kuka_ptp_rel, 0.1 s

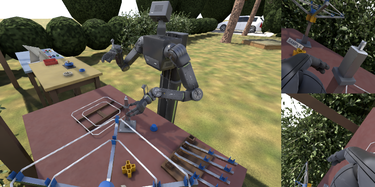R joints 26 30 -20 138 -133 58 -60, 457 -28 401, 13 99 10, 92 -8 -38, 81, tips 13 -11 103, 20 89 104, 5 90 105, -8 34 56, -18 33 50. L joints -22 28 -2 131 -12 -45 114, 461 261 146, 75 -48 -45, -53 -85 2, 79, tips 13 6 105, 20 -85 106, 5 -85 105, -9 -34 55, -18 -33 50. Torso joints 712. Base. Camera 719 836 641, -44 -74 -52, -86 50 1

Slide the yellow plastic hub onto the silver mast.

R: PTP_REL {A1 0.01, A2 0.00, A3 0.00, A4 -0.05, A5 0.03, A6 -0.02, A7 -0.03}
L: PTP_REL {A1 -1.91, A2 0.77, A3 1.68, A4 1.32, A5 0.99, A6 0.28, A7 0.16}
L: GRIP(78.1)
